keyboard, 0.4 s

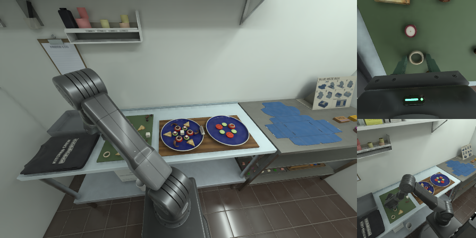R -427 689 504, 0 100 1, 99 0 13, 50. Base. Head -7 42. Camera 718, 0 67 74, 100 0 0

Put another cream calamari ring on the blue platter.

> a1 f3 x3
